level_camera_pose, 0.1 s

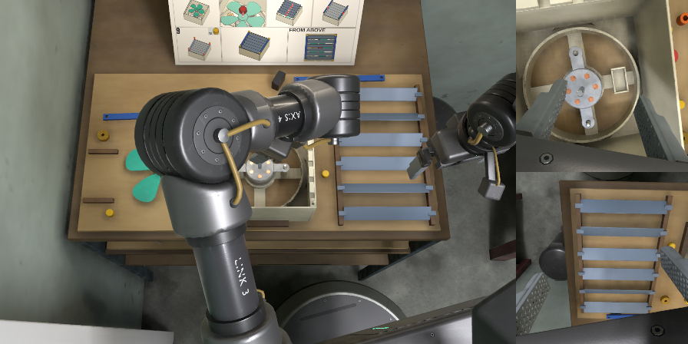R 327 788 277, 0 100 0, -97 0 -25, 110. L 22 894 357, -31 94 12, 37 0 93, 67. Base. Camera 1045, 1 95 31, 100 -1 0
R582697319500600500403500475110 L506724339469594512537500593067 B500500500

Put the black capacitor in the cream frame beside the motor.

R582697320500600500403500475110 L508722353472595511538501592052
